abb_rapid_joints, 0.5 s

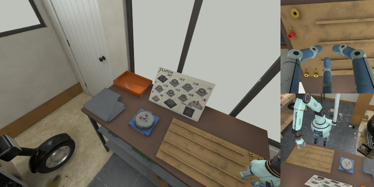R joints 13 33 116 4 26 -77, 428 -98 100, 1 1 -100, 49 87 1, 28, tips 0 -22 147, 19 11 147, -19 11 147. Torso joints 321. Base. Camera 36 256 776, 59 40 -70, 56 -83 0
MoveAbsJ [13.2,33.3,116.4,3.8,26.2,-77.1], vmax, fine, tool0;
g_MoveTo 27.9;
Set_thumb [0.0,-22.0,146.7];
Set_index [19.1,11.1,146.5];
Set_middle [-18.8,10.8,146.8];
Set_torso [320.9];
Set_base [0.0,0.0,0.0];

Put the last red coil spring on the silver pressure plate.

MoveAbsJ [26.0,40.2,110.4,4.7,25.7,-90.6], vmax, fine, tool0;
g_MoveTo 27.7;
Set_thumb [0.0,-21.3,147.0];
Set_index [18.7,10.8,146.4];
Set_middle [-19.0,10.8,146.8];
Set_base [-0.1,-0.1,0.0];
